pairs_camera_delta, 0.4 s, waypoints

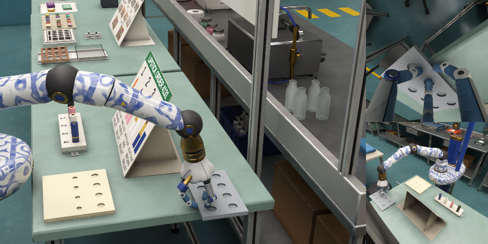R 57 221 1550, 17 86 49, -56 -32 76, 26, tips 0 -18 144, 23 9 146, -15 13 145. Base. Camera 883, 0 -90 -43

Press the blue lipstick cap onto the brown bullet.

position x=+36 y=-6 z=+17 rotation rx=+0.1 ry=+0.3 rz=+0.1 grip=-14 thumb thumb_x=+0 thumb_y=+5 thumb_z=-2 index index_x=-15 index_y=-5 index_z=-6 middle middle_x=+8 middle_y=-9 middle_z=-5
